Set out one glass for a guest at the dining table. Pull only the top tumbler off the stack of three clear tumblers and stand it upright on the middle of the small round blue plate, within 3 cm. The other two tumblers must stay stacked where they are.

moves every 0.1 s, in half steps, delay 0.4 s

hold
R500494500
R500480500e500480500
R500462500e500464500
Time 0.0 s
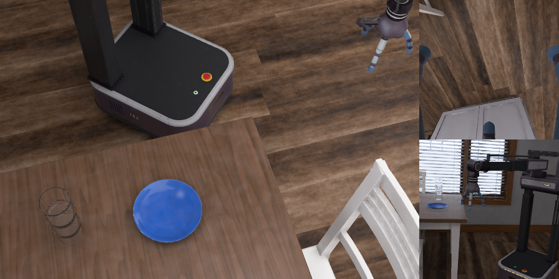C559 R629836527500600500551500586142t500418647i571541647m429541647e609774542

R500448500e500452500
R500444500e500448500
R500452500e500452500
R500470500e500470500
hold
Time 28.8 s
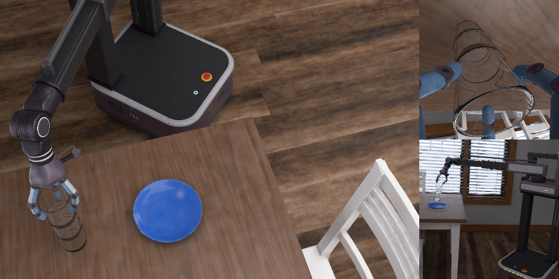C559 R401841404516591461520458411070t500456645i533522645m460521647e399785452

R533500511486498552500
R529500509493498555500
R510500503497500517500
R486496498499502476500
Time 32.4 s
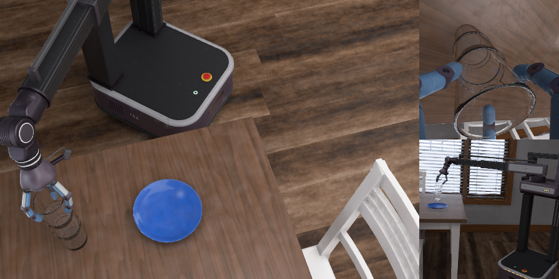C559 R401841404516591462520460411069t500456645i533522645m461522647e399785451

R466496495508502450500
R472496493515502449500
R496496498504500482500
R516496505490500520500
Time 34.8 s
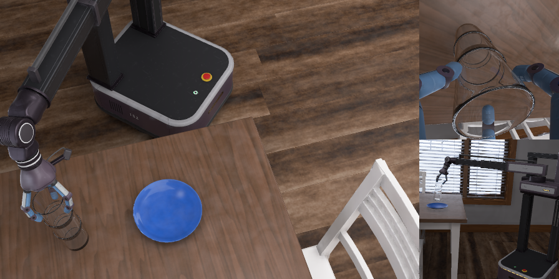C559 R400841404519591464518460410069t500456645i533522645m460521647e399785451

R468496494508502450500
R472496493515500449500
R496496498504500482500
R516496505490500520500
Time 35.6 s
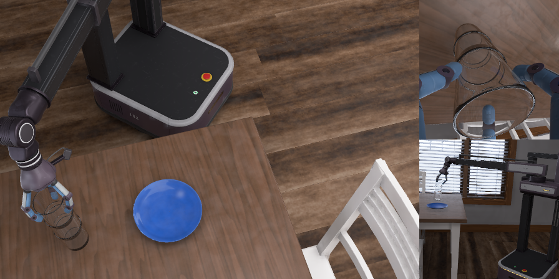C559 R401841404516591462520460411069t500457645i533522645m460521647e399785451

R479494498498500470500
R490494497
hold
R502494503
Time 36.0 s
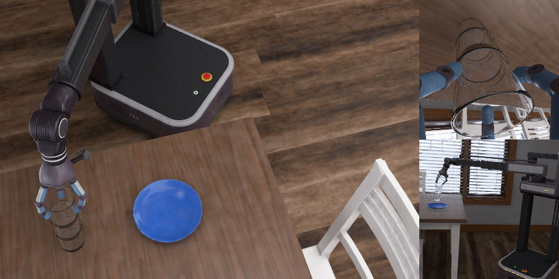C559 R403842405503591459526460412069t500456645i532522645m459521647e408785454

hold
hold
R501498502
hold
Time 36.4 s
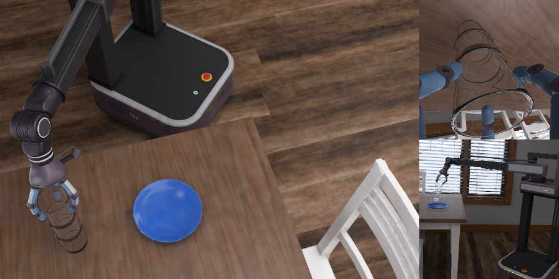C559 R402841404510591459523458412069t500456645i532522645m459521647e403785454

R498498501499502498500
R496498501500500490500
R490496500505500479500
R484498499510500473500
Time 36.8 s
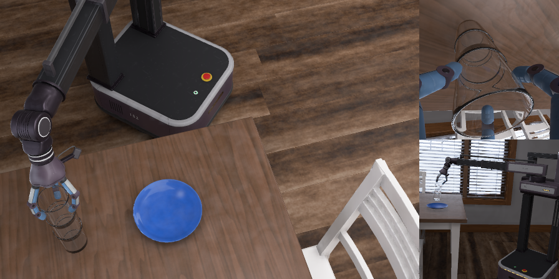C559 R402841404510591459523458412069t500456645i532522645m459521647e403785454

R484498499514500475500i464475480m541480483
R498500501503500498500
R516496505487500527500
R530498510484500549500
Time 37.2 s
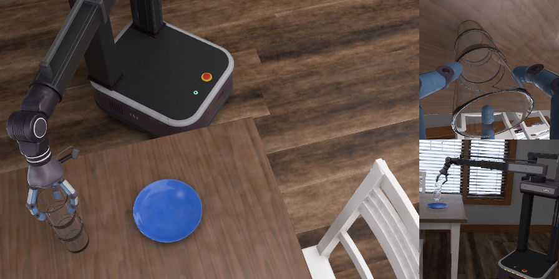C559 R401841404517590461519458411069t500456645i532522645m459521647e397785451

R530498510490498557500
R514500505497500527500
R490496500498500484500
R472496496506502451500
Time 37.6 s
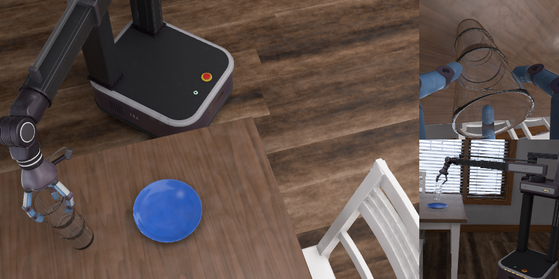C559 R402841404510591460523459412069t500457645i532522645m460521647e403785453

R468496494514502445500
R488498497508500474500
R510496503491500514500
R528498512484498546500
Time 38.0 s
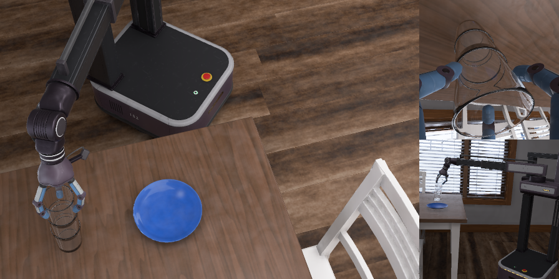C559 R403841405506591459525459412069t500457645i533521645m460521647e403785453

R531498512490498557500
R514500505497500527500
R490496497498500484500
R471496494506502451500
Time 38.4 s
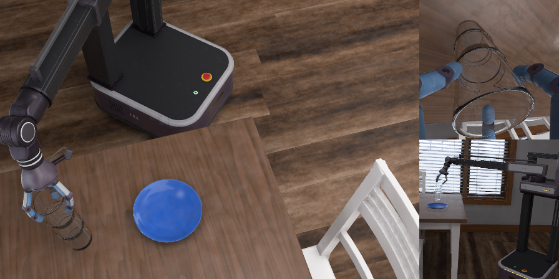C559 R402841404510591460523458412069t500457645i533521645m460521647e403785453

R468496494514502445500
R486498498508500474500
R511498505491498514500
R528498512484498546500
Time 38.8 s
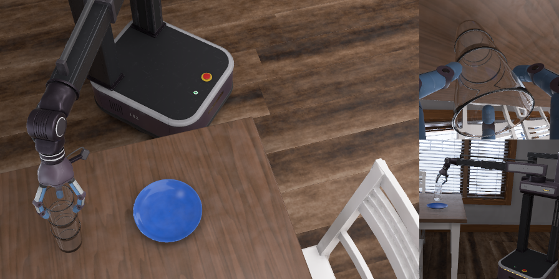C559 R403841404506591459525459412069t500457645i533521645m460522647e403785453

R533498511491498559500
R512498503497500527500
R490496497498500484500
R469496495506502451500
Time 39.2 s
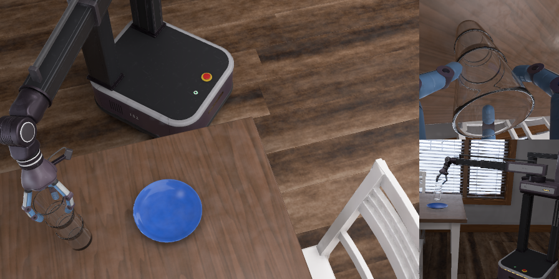C559 R402841404515591461521458412069t500457645i533522645m460522647e403785453

R468496494516502444500
R488496497508500474500
R511496505492500516500
R530498510485498548500i463476480m540478483
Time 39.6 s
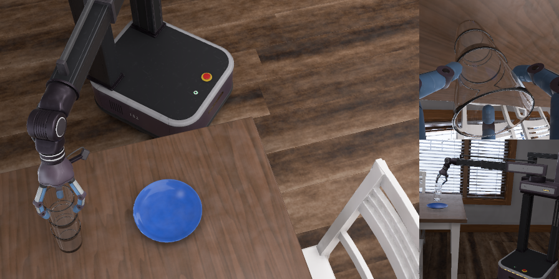C559 R403841404506591459525459412069t500457645i533521645m460522647e403785453

R531498509490498557500
R512498503496500525500
R490496500498500484500
R470496497507502452500
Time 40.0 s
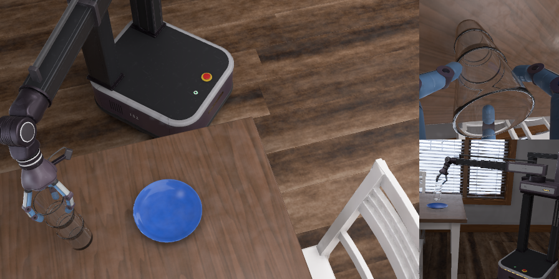C559 R402841404514591461521459411069t500457645i533521645m460522647e403785453

R468496494515502447500
R488496497508500474500
R511496505491500514500
R530498510484498546500
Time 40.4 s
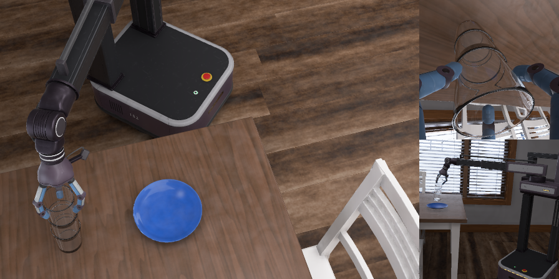C559 R403841404506591459525459412069t500457645i533521645m460521647e403785453

R531498509490498557500
R512500503497500527500
R490496500500500483500
R472496496506502451500
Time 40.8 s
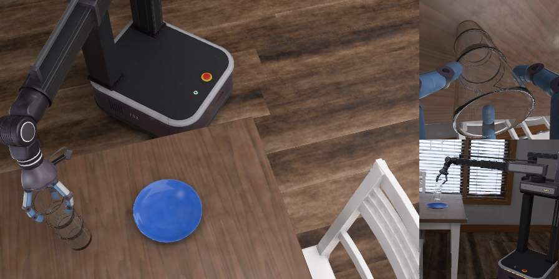C559 R402841404514591461521458411069t500457645i533522645m460521647e403785453

R470496492514502445500
R488496497507500475500
R511496505491498514500i462477480m539478484
R528498512486498545500
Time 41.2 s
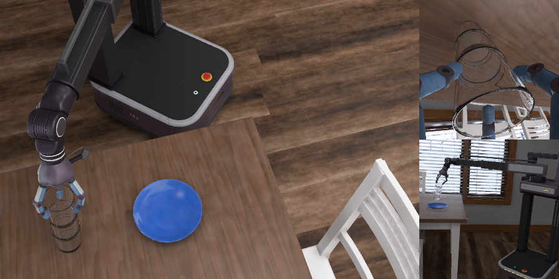C559 R403841405506591459524459412069t500457645i533521645m460521647e403785453

R531500509491498559500
R512500503497500527500
R490496500498502484500
R469496495506502451500
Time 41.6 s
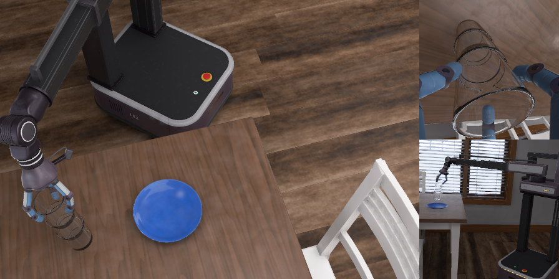C559 R402841404515591461521458412069t500457645i532522645m460521647e403785453

R470496492514500445500
R488496497507500475500
R511496505491500514500
R530498510485498548500
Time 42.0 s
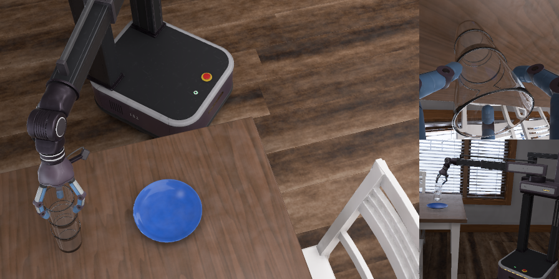C559 R403841405506591459524459412069t500457645i532522645m459521647e403785453

R531500509491498559500
R514500505497500527500
R490496500499502481500
R469496495506502451500t500534487i464475479
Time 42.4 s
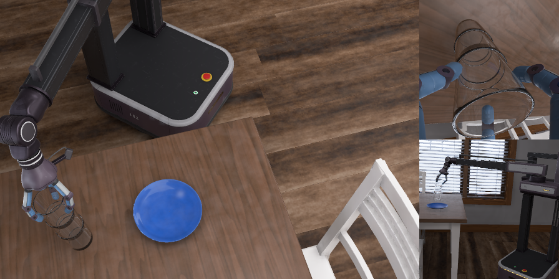C559 R402841404515591460521458412069t500457645i532522645m459521647e403785453

R470496492514500445500
R488496497508500477500
R511496505492500516500
R530498510484498546500
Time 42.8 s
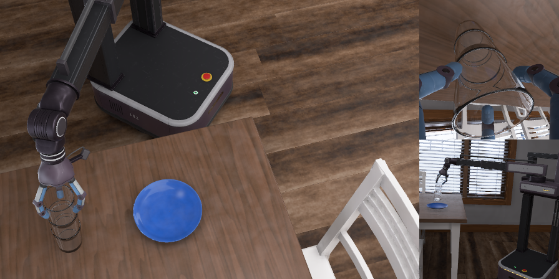C559 R403841405506591459524459412069t500457645i532522645m459521647e403785453

R531500509490498557500
R512500503497500527500
R490496500500500483500
R472496496504502458500
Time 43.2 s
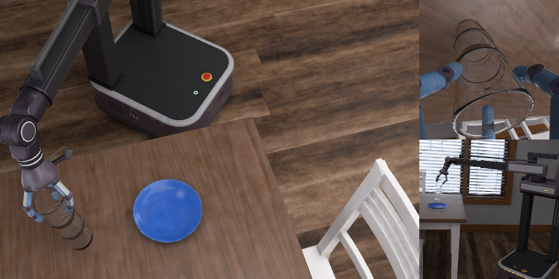C559 R402841404514591461521458411069t500457645i532522645m459521647e403785453

R479496495504500465500
hold
R502496503
hold
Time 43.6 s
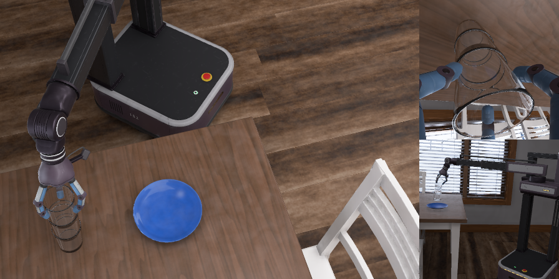C559 R403841405506591459525459412069t500457645i532522645m459521647e403785454

hold
R500498500i464474480m541479484
R500498500
R493498500506502488500
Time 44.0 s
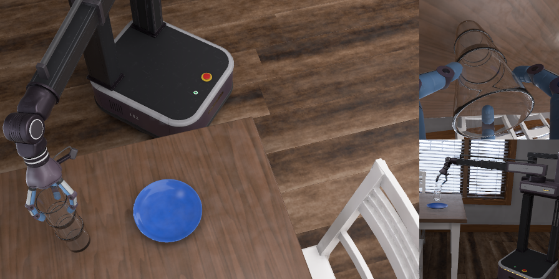C559 R402841404516591461520458412069t500457645i532522645m459521647e399785452

R484498499513502478500
R491500501507502492500
R512500506491500521500
R531500512485498548500
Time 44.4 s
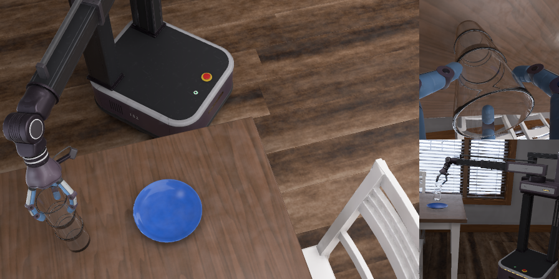C559 R401841404516591461520458411069t500457645i532522645m460522647e398785452

R533500508491498559500
R510500500497500530500
R489496498498500487500
R480494497498500470500
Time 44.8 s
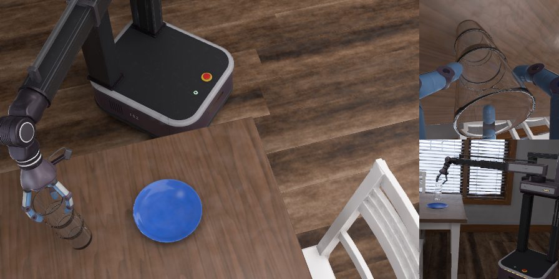C559 R403841405511591461522459411069t500457645i532522645m460522648e403785453

R489494498
R502494499497500492500i461475478m539477483
hold
hold
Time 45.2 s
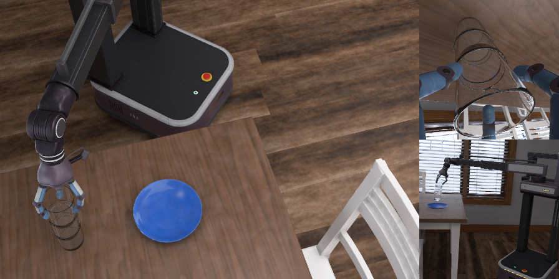C559 R402842405505591460524460412069t500457645i533522646m460522648e404785454

hold
hold
R501496502
R501492502
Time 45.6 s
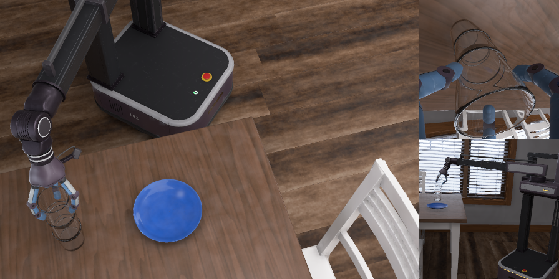C559 R402841404510590458522457412069t500457645i533522646m460522648e402785454

R501486502e500488500
Re500488500
hold
R501494502
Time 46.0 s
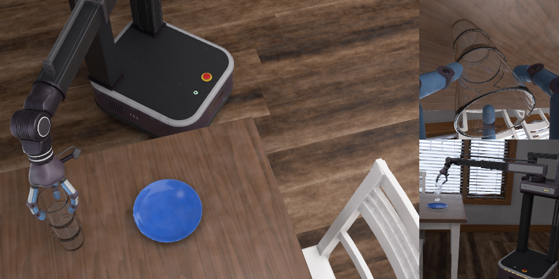C559 R402841404510590458522457412069t500457645i533522646m460522648e403785454

hold
hold
hold
R497506492510500493500
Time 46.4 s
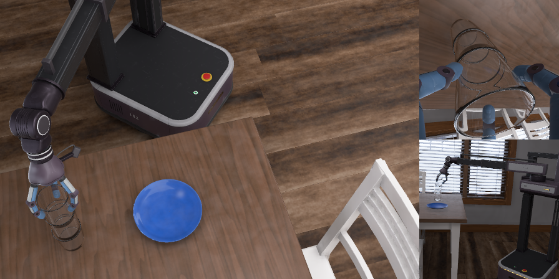C559 R402839404510590459522457412069t500457645i533522646m460522648e403783454

R495510484519500486500
R490510483523500481500
R491506491515500484500
R501500502502500503500
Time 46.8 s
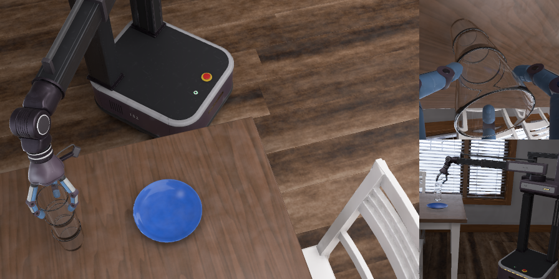C559 R402839404510591459522458412069t500457645i533522646m460522648e402783453

R516498508491498524500
R524498509491496539500
R522500506494496539500
R504500502498500514500
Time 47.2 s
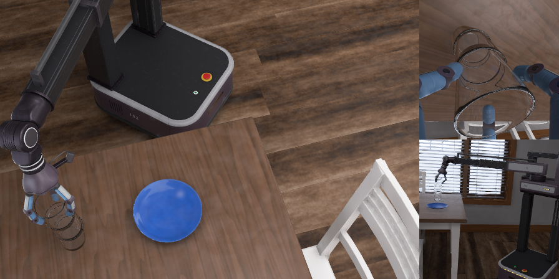C559 R401841402519593470518466408069t500457645i533522646m460522648e397783445

R489498498500502483500
R476496495507504462500
R478496494512502462500
R494498499503500488500
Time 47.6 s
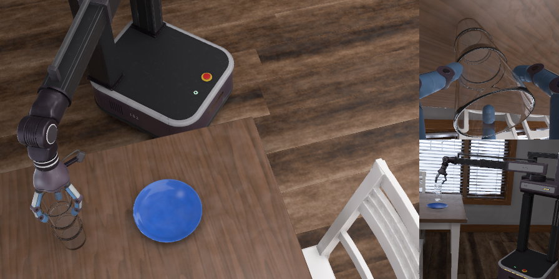C559 R404841403500594466527467410069t500457645i533522646m460522648e410783448

R514498505492498516500
R524498509490496537500
R522498506494496539500
R506500501498500514500
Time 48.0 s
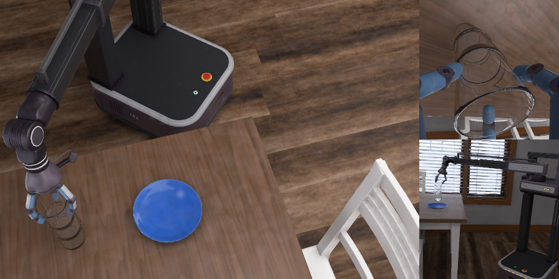C559 R400841402517594470519467408069t500457645i533522646m460522648e397783445

R489498498500502483500
R476498498506504461500i461476478m538477483
R479496495512504462500
R494498499503502488500
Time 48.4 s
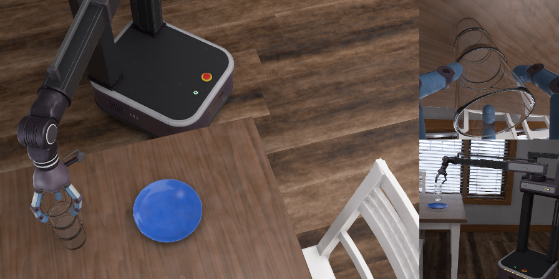C559 R404841403500594466528467410069t500457645i533522646m460522648e410783448

R514498505492498516500
R524498509490496537500
R522498506494496539500
R506498501498500514500
